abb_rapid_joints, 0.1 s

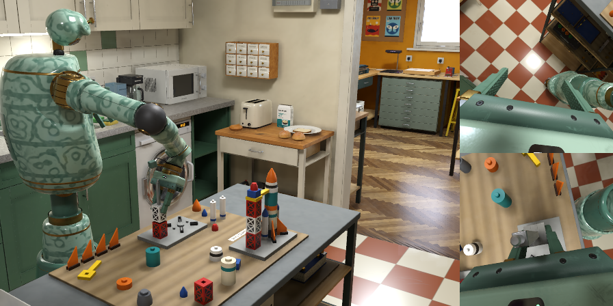R joints 79 58 -116 109 115 -103 57, 272 -351 127, -44 -25 -86, -50 87 1, 35. L joints -53 48 58 132 109 -88 0, 264 443 271, 43 -25 -87, -51 -86 0, 110. Torso joints 463. Base. Camera -161 -1854 759, 41 87 -27, 91 -42 0
T_ROB_R: MoveAbsJ [79.1,57.6,-115.8,108.9,115.2,-102.8,56.7], vmax, fine, tool0;
T_ROB_R: g_MoveTo 35.0;
T_ROB_L: MoveAbsJ [-53.3,48.5,58.3,132.2,109.0,-88.1,-0.2], vmax, fine, tool0;
T_ROB_L: g_MoveTo 110.0;
Set_torso [462.8];
Set_base [0.0,0.0,0.0];

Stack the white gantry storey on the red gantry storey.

T_ROB_R: MoveAbsJ [78.1,57.1,-115.7,107.9,114.4,-102.0,56.2], vmax, fine, tool0;
T_ROB_R: g_MoveTo 47.0;
